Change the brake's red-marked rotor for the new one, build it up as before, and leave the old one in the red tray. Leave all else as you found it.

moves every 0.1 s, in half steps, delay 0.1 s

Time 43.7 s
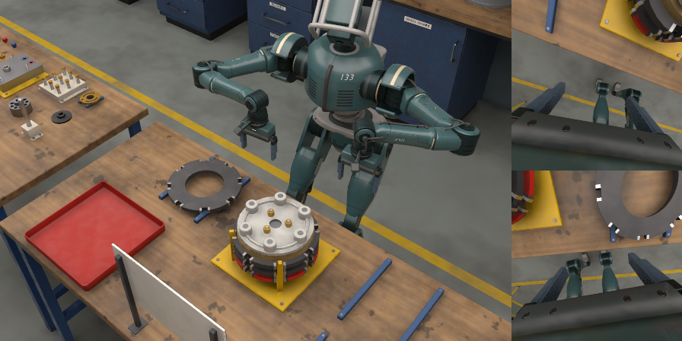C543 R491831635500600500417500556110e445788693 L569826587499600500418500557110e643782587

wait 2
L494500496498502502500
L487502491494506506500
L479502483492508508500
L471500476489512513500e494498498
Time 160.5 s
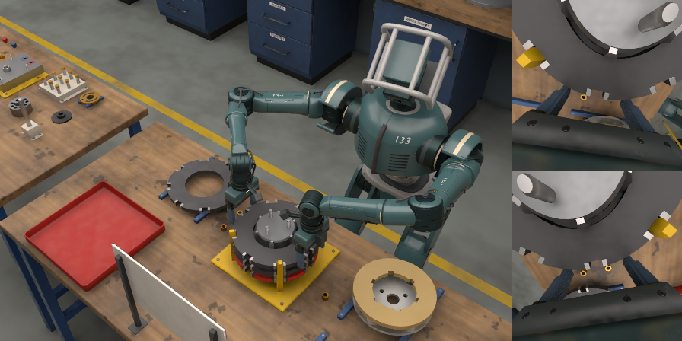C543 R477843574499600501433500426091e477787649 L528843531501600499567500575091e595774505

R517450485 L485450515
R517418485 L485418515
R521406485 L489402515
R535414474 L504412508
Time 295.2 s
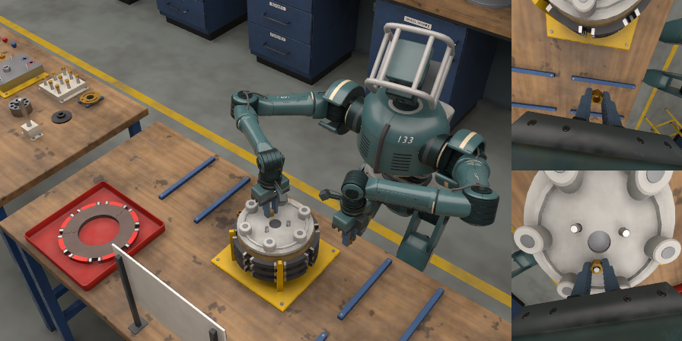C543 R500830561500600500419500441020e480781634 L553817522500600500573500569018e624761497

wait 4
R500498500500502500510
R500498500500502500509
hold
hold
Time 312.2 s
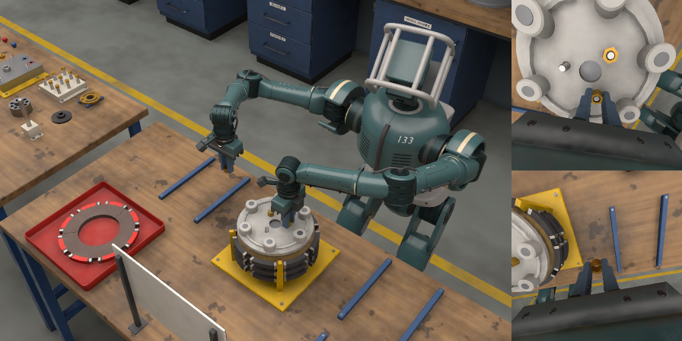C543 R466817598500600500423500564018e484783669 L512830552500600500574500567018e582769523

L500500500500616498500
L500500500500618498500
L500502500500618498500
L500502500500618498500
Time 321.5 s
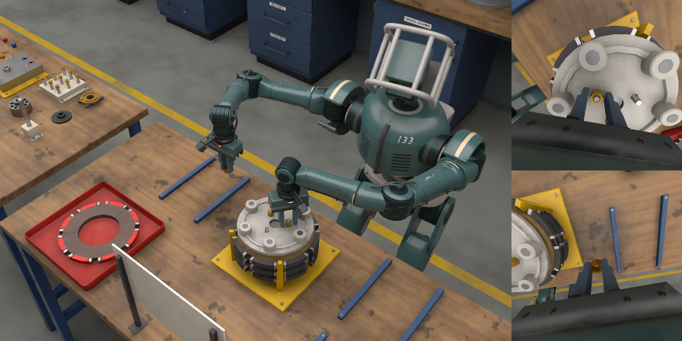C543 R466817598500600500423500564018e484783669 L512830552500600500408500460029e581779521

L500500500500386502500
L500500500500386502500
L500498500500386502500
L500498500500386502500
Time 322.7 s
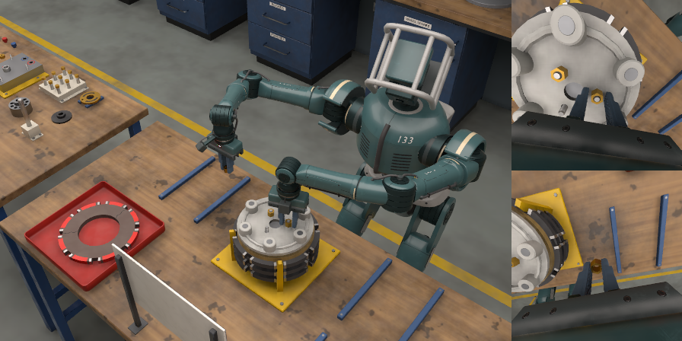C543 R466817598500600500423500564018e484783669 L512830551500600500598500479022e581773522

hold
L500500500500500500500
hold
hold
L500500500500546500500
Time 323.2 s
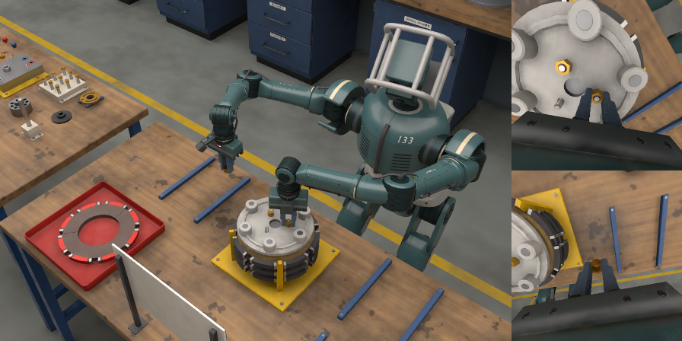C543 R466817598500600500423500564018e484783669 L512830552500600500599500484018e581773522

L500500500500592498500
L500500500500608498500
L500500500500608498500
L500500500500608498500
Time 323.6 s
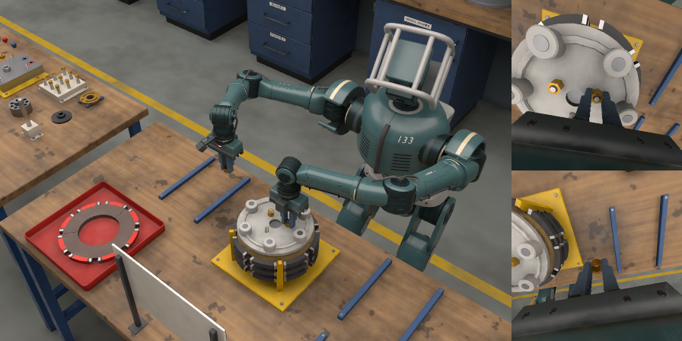C543 R466817598500600500423500564018e484783669 L512830552499600500569500427018e581774522

L500502502500608496500
L500502502500608496500
L500500502500608496500
L500502502500608498500
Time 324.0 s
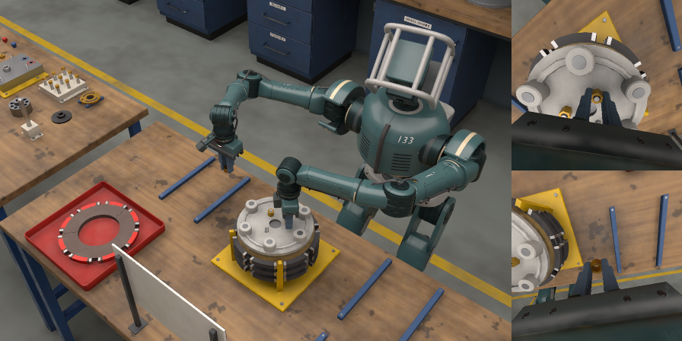C543 R466817598500600500423500564018e484783669 L512830551500600501484500401018e581777521

L500502502498608498500
L500500502498608498500
L500500502500610498500
L500500502500610498500
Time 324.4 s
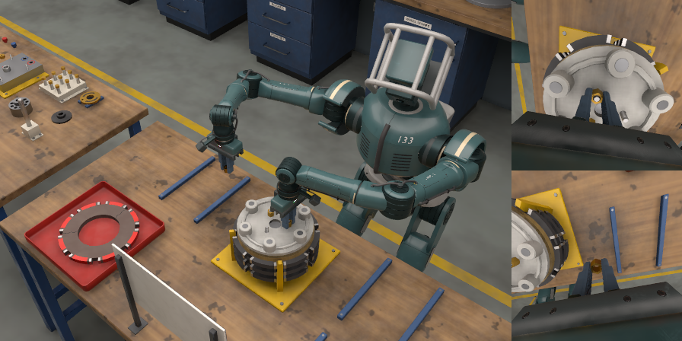C543 R466817598500600500423500564018e484783669 L512830551500600500417500445018e581778521

L500500502500608498500
L500502502500608498500
L500502502500608498500
L500500502500608496500
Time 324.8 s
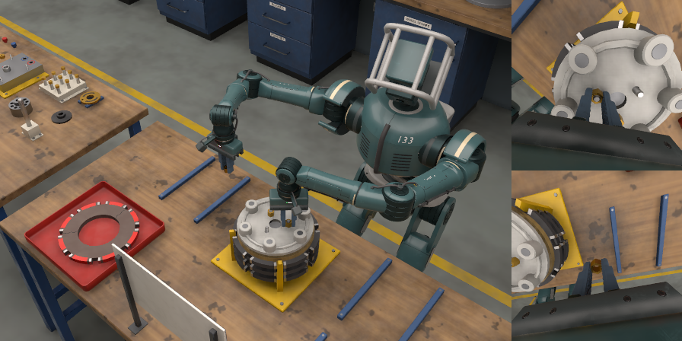C543 R466817598500600500423500564018e484783669 L512830551499600500403499523018e581780521

L500500502500610496500
L500500502500610498500
L500500502500606498500
L500500502500592498500
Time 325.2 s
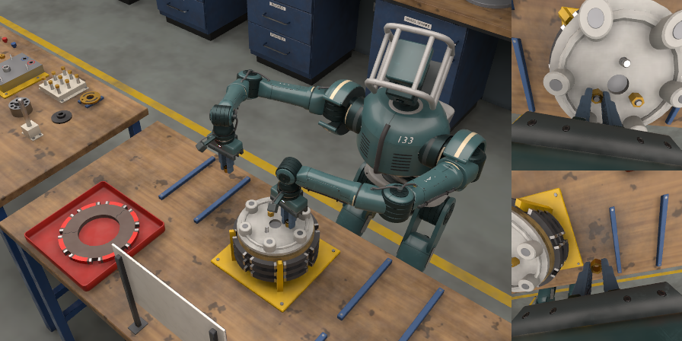C543 R466817598500600500423500564018e484783669 L512830551499600500450499587018e581781521

L500500502500580496500
L500500502498574496500
L500500502498570498500
L500500502500546500500
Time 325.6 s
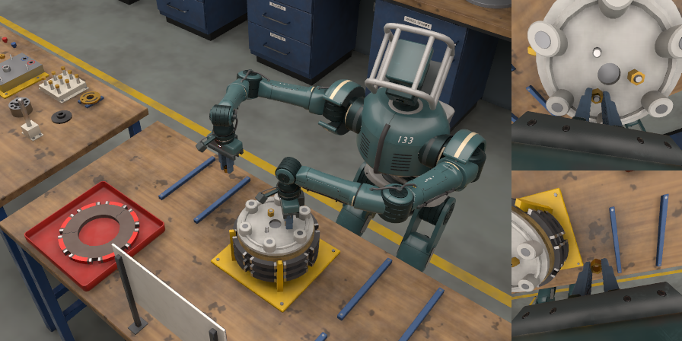C543 R466817598500600500423500564018e484783669 L512830551500600500503500600020e580781521

hold
hold
L500500502500504500509
hold
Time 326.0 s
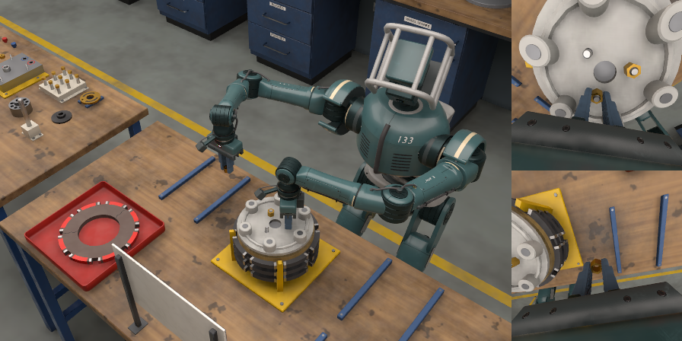C543 R466817598500600500423500564018e484783669 L512830552500600500511500599022e581781521

hold
hold
R502500496500498500500 L500496498
R511500481500492500500 L500478500
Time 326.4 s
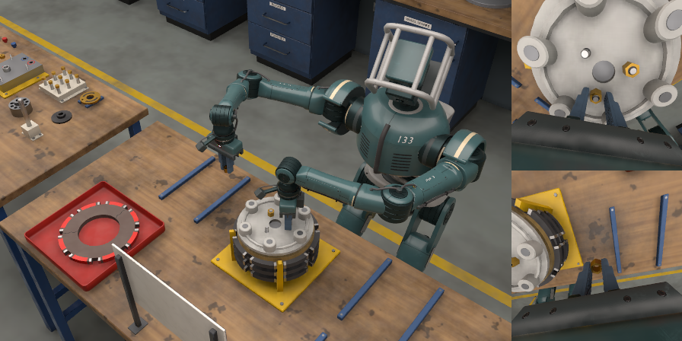C543 R466817598500600500423500564018e484783668 L512830552500600500512500599029e581781521

R524500461500486500500 L502458500
R537500436500478500500 L512448493500498500500
R546502417500472500500 L527448485500498500515
R549502409500470500500 L549464473500498500500
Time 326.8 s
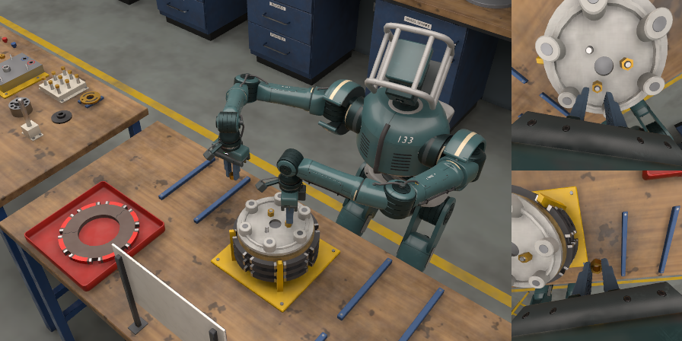C543 R472817588500600500415500553018e482783662 L514821551500600500511500599029e581777521

R549502409500470500500e492488418 L570484462500496498500
R551502411500470500500e497484416 L584492457
R551500411498468500500 L588492455500496500500
R549500409498468500500 L590492453502496500500
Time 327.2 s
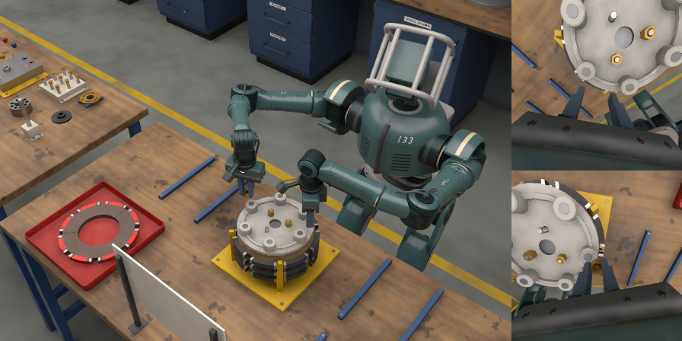C543 R484818565500600500404500529018e480780639 L532817541499600499508501600044e597775506

R549502411500470500500 L590494453502496498500
R546504419500472500500 L590494453500496498500
R538506430498476500500 L586494457500496498500
R525518453498484500500 L568494466
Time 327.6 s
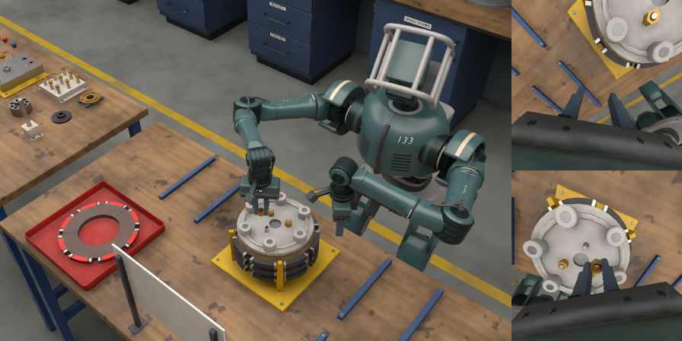C543 R494818548500600500400500508018e484779621 L552815531500600500505500600044e616776495

R515528475500492500500 L547496475500498500500
R504522492 L523498489
L508500498
hold
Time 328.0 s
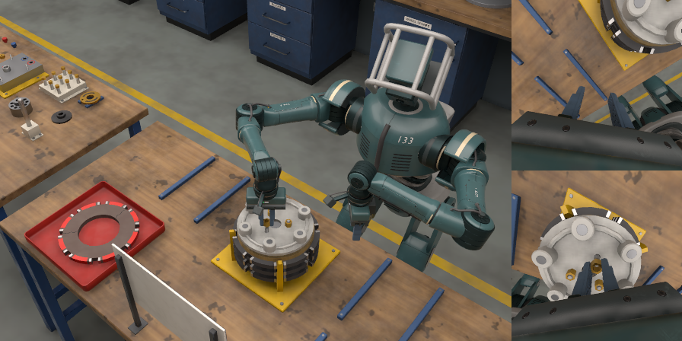C543 R496823544500600500400500505018e484781617 L558815528499600500504501600044e623777493

hold
hold
R500512500
R500526502500498500500
R500532502
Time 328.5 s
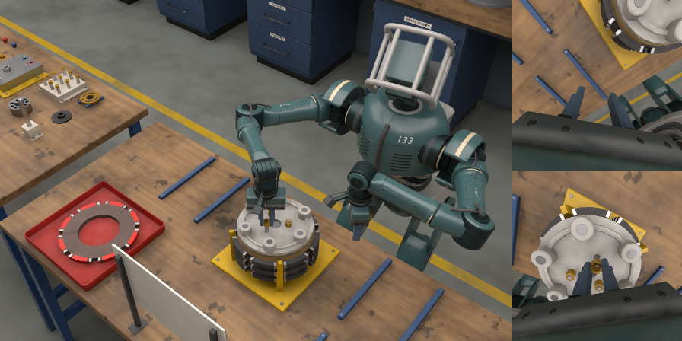C543 R496824544500600500400500505018e484782618 L558815528500600500504500600044e623777493

R498528500
R500516500
hold
hold
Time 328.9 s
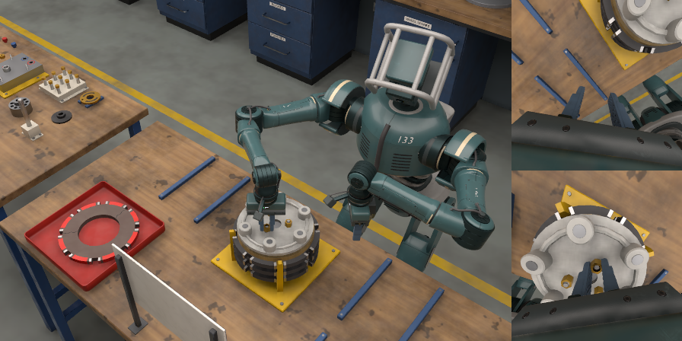C543 R496828544500600500400500504018e484784618 L558815528500600499504501600044e623777493

R500506500500550500500
R500506500500600500500
R500506500500618500500e500490502
R498506500500620500500
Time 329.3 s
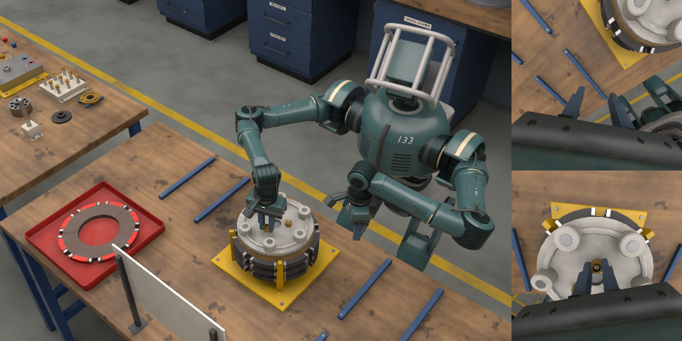C543 R496828544500600500419500559018e484783618 L558815528500600499504501600044e623777493

R498506500500620502500
R498506500500618502500
R498506500500618500500
R498506500500620500500
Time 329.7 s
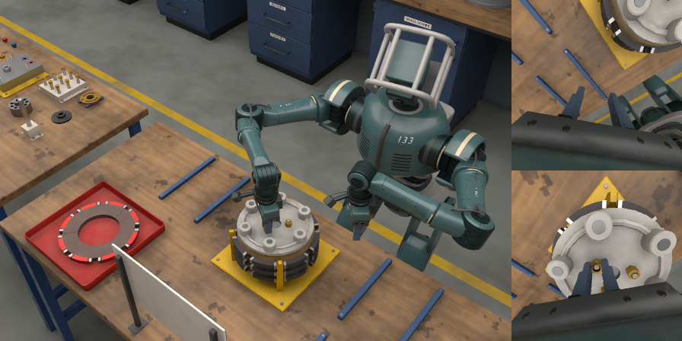C543 R496828544500600500495500600018e484782618 L558815528500600500504501600044e623777493

R498506502502620500500
R498506502502620500500
R498506502502620502500
R498506502502620500500e500494502
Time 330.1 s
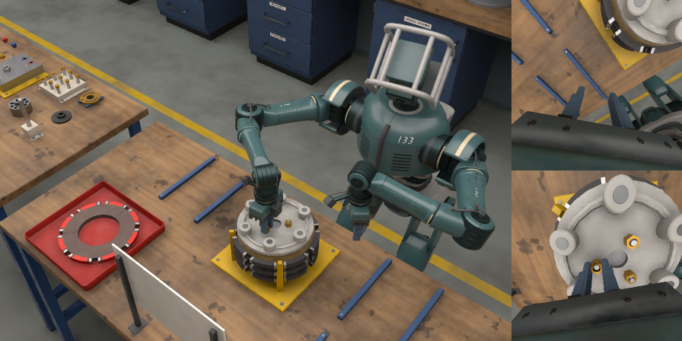C543 R496828544500600500575500566018e484782618 L558815528500600500504501600044e623777493

R498506502500620500500
R498506502502620500500
R498506502502620500500
R498506502502620500500
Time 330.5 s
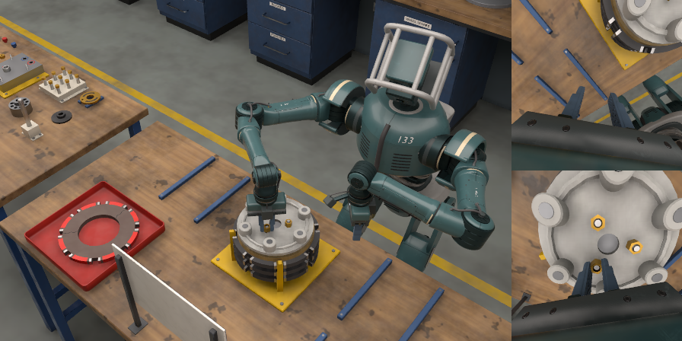C543 R496829544500600499599500483018e484781619 L558815528500600500504501600044e623777493

R498506502502620500500e502488498
R498506502502620500500
R500504502502620500500
R500504502500620500500
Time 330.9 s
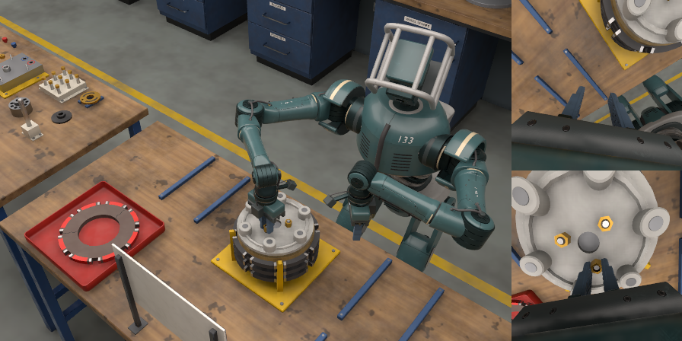C543 R496829544500600500548500412018e484778619 L558815528500600500504501600044e623777493

R500504502500620500500
R500504502502620500500
R500504502500618500500
R500504502500610500511
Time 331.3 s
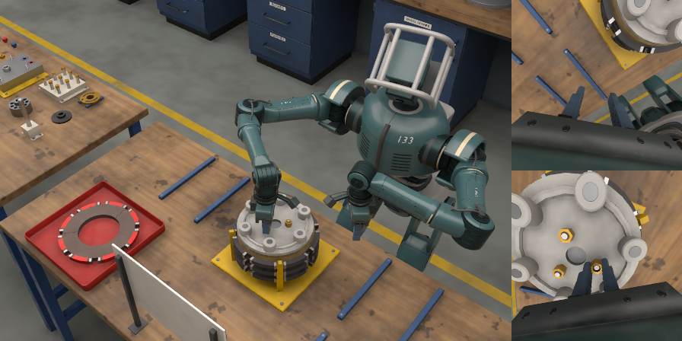C543 R496829544500600499462499408018e484778619 L558815528500600500504500600044e623777493

R500504502502570500500
R500502500500526500500
hold
R500500500500492500500
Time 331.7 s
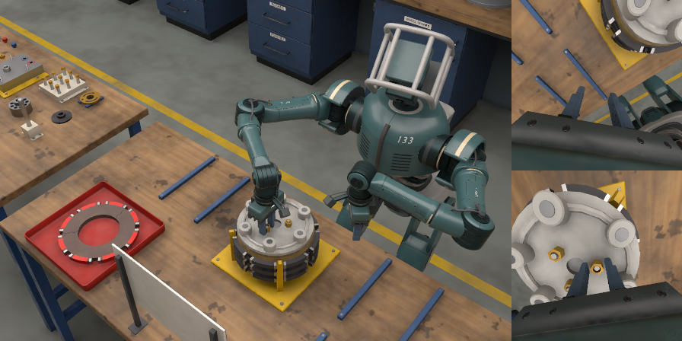C543 R496829545500600500435500424029e484778619 L558815528500600500504500600044e623777493

R500498500500450500500
R500498500500406498500
R500500500500386498500e500500500
R498502500500382500500
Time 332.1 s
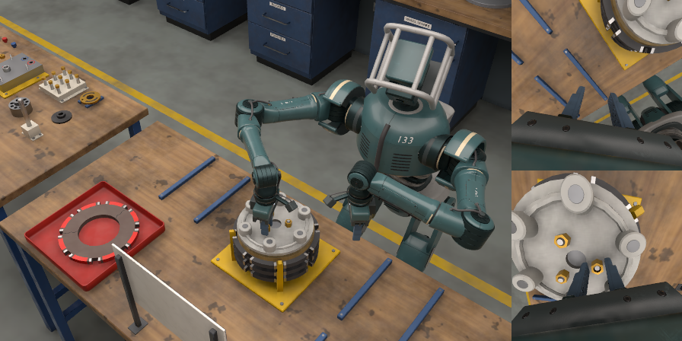C543 R496829545500600500488500401029e484778619 L558815528500600500504500600044e623777493

R500500500500382500500
R500500500500382500500
R500500498500382500500
R500500500500382500500
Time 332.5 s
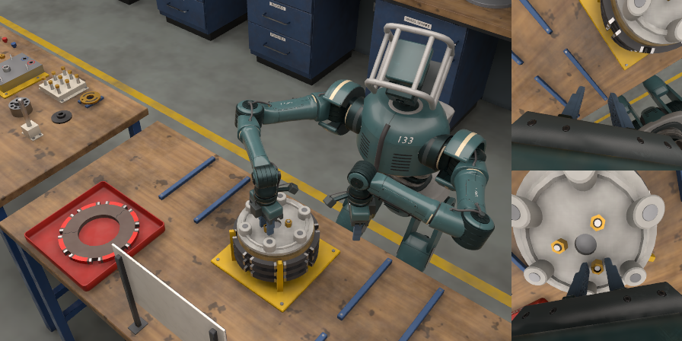C543 R496829544500600500570500429029e484780619 L558815528500600500504501600044e623777493

R500500500500380500500
R500500500500382500500
R500500500500382498500
R500502500500382498500
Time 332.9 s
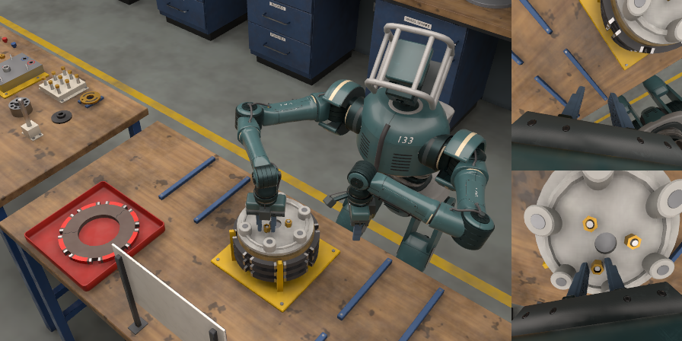C543 R496829544500600500599500511029e484781618 L558815528500600500504501600044e623777493

R500500500500382500500e500496502
R500500500500382500500
R502500500500382500500
R500502500500382500500
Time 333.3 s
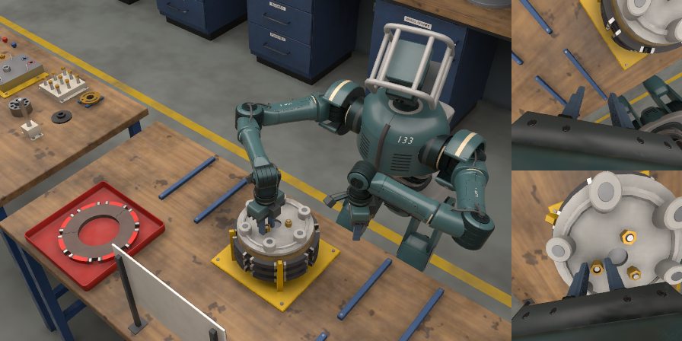C543 R496829544500600500563500578029e484781618 L558815528500600500504500600044e623777493

R500500500500382498500
R500500500500382498500
R500500500500382500500
R500500500500382500500
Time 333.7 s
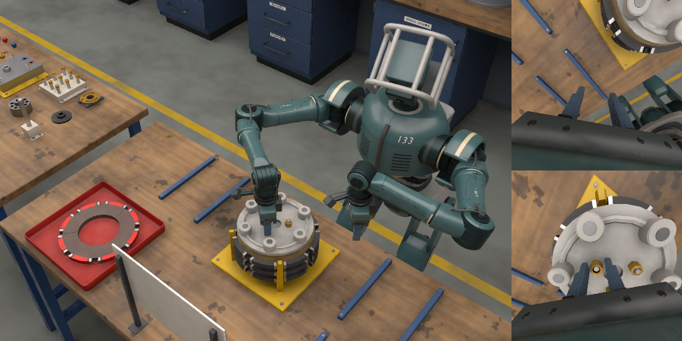C543 R496829544500600500479500598029e484783618 L558815528500600500504500600044e623777493

R500500500500382500500
R500500500500382500500
R500500500500382500500
R500500500500390500471e500496500
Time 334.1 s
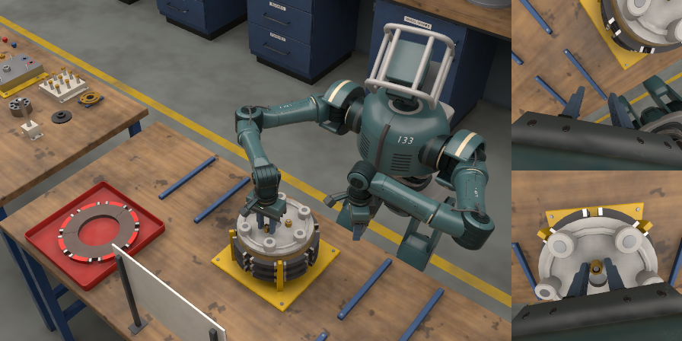C543 R496829544500600500406500534029e484784618 L558815528500600500504500600044e623777493

R500500500500432500500
R500500500500476500500
hold
hold
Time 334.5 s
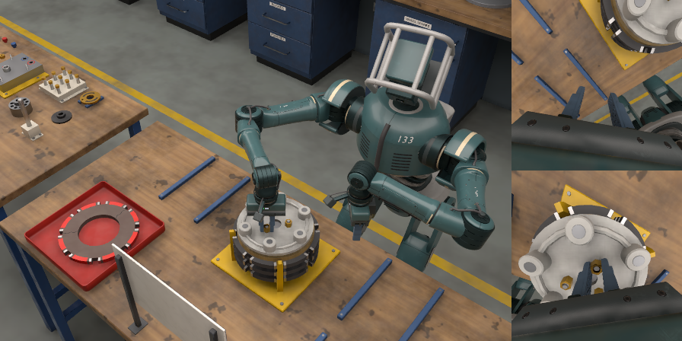C543 R496829544500600500400500504018e484784618 L558815528500600500504500600044e623777493

hold
R498500500500550500500
R498500500500600500500
R498500500500616500500
R498500500500618500500
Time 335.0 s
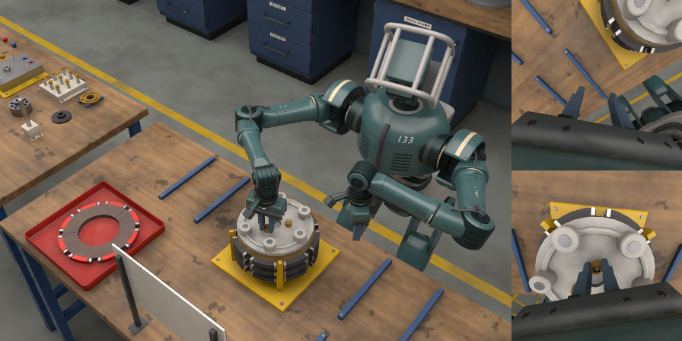C543 R496829544500600500419500558018e484784618 L558815528500600500504500600044e623777493

R498500500500620500500
R498500500500620500500e500488504
R498500500500620500500
R498500502500620500500
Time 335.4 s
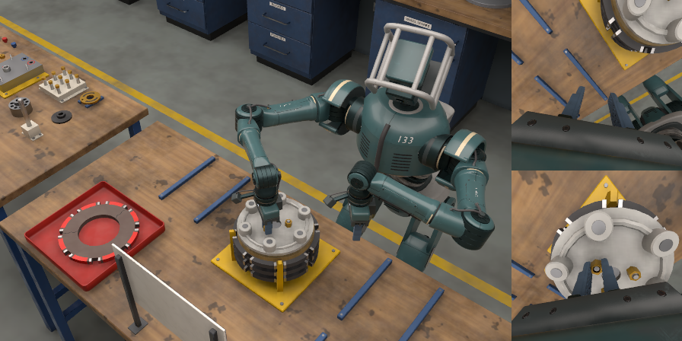C543 R496829544500600500496500600018e484782618 L558815528500600500504500600044e623777493

R498500502500618500500
R498500502502618500500
R498500502502620500500
R498500502500618502500
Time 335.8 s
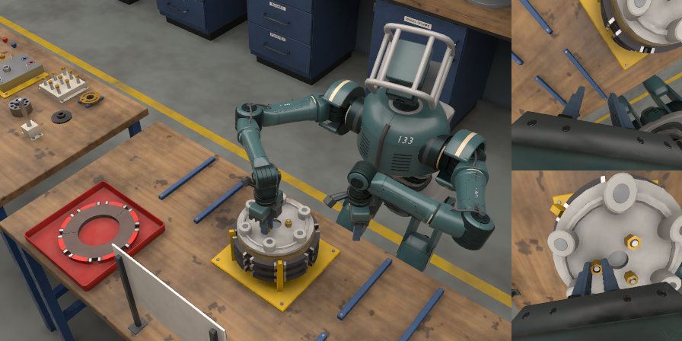C543 R496829544500600500575500566018e484782619 L558815528500600500504500600044e623777493

R498500502500618502500
R498500502502620500500
R498500502502620500500
R498500502500618500500e500488504
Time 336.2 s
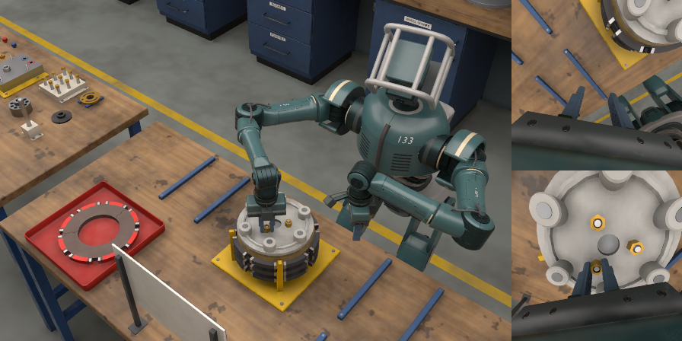C543 R496830544500600500600500493018e484781618 L558815528500600500504500600044e623777493

R498498502500618500500
R500498502502618500500
R500498502502618500500
R500498502500618500500
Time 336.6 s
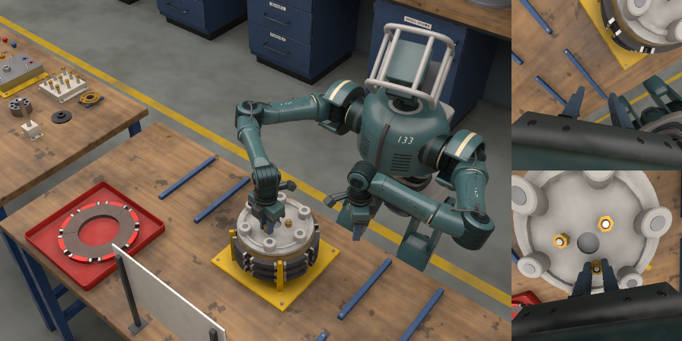C543 R496830544500600500548500412018e484779619 L558815528500600500504500600044e623777493

R500498502500620500500
R500498502502620500500 L500500500
R500498502500618500500e502488498
R500498500500608500511
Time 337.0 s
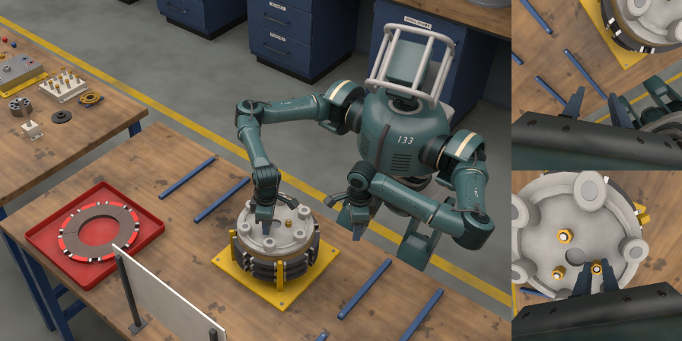C543 R496830544500600500471500404018e484779619 L558815528500600500504500600044e623777493

R500498500500568500500
R500498500500524500500
hold
R500502500500492500500
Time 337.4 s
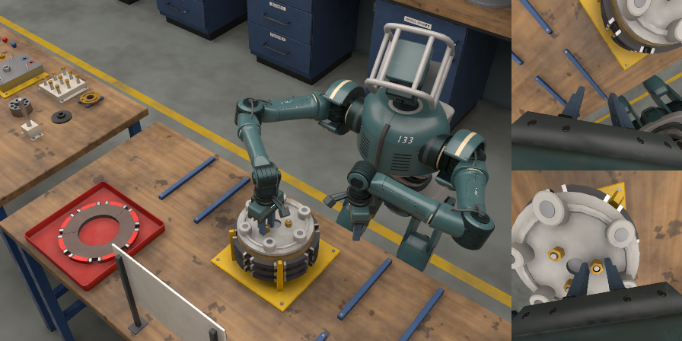C543 R496829544500600500435500424029e484777619 L558815528500600500504500600044e623777493

R500500500500450500500
R500500500500406500500
R500500500500386500500
R500500500500382500500
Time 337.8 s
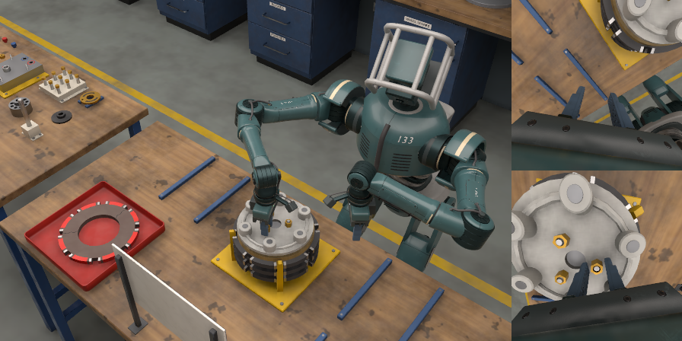C543 R496829544500600500477500403029e484778619 L558815528500600500504500600044e623777493

R500500500500382500500
R500500500500382500500
R500500500500382500500e500500500
R500500500500382500500
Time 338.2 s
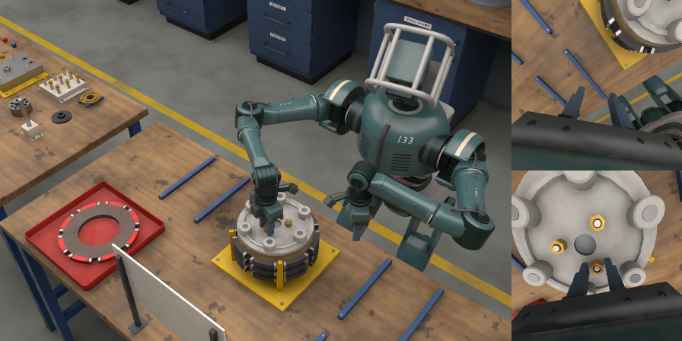C543 R496829544500600500562500422029e484780619 L558815528500600500504500600044e623777493

R500500500500382500500
R500500500500382500500
R500500500500382500500
R500502500500382500500
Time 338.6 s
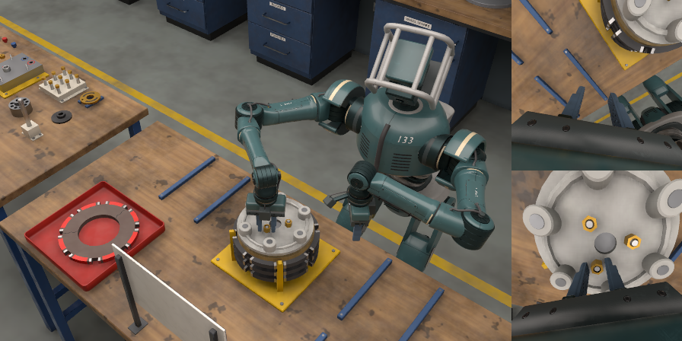C543 R496829544500600500599500510029e484781619 L558815528500600500504500600044e623777493

R500500500500382500500
R500500500500382500500
R500500500500382500500
R500500500500382500500e500498500
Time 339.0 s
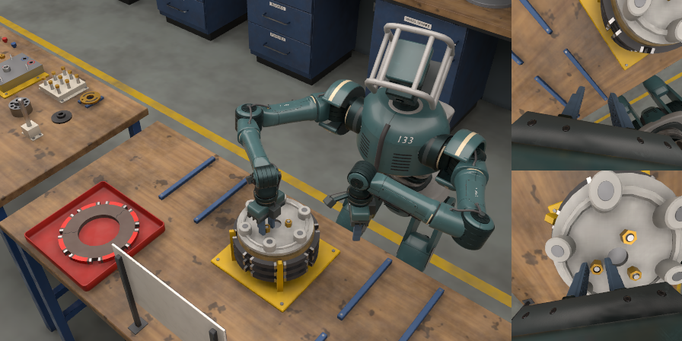C543 R496829544500600500554500584029e484783618 L558815528500600500504500600044e623777493

R500500500500382500500
R500500500500382500500
R500502502502382500500
R500500500502382500500
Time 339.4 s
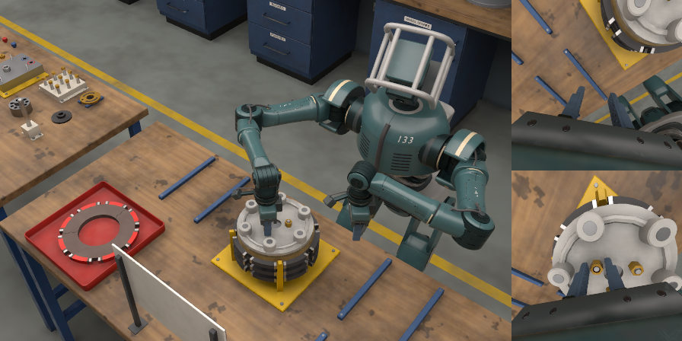C543 R496830545500600500468500595029e484783618 L558815528500600500504500600044e623777493

R500500500500382498500
R500500500500382498500
R500500500500382500500
R500500500500390500471
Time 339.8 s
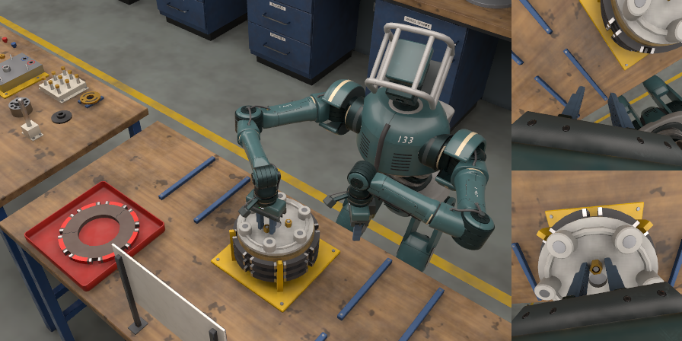C543 R496830544500600500406500534029e484784618 L558815528500600500504500600044e623777493

R500500500500430500500
hold
hold
hold
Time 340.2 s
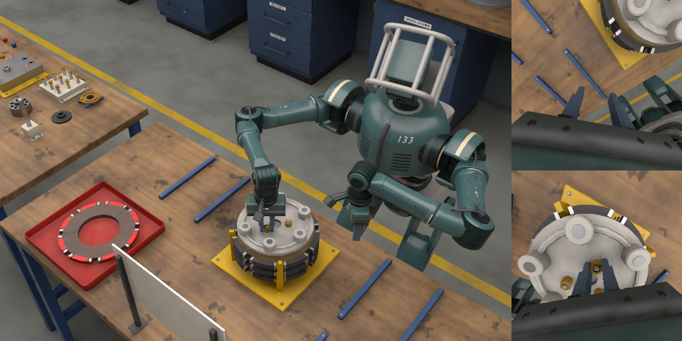C543 R496830544500600500400500504018e484785618 L558815528500600500504500600044e623777493

hold
R498500500500550500500e500492502
R498500500500600500500
R498500500500616502500
R498500500500618502500
